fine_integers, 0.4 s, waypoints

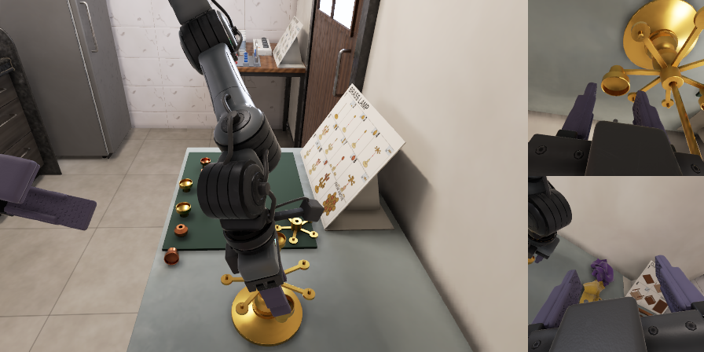R 398 -170 430, 89 42 -17, 38 -48 79, 94. L 509 39 163, 27 18 -95, -57 82 0, 47. Base. Camera 651 -263 597, -42 72 -55, 85 52 3
39799,-16975,43023,16948,13917,17903,9400,50905,3859,16327,-8366,26974,1413,4743,0,0,0

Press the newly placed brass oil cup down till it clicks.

39791,-16974,42981,16924,13908,17924,9400,51517,4263,16568,-9129,29485,278,4743,-3,-7,0
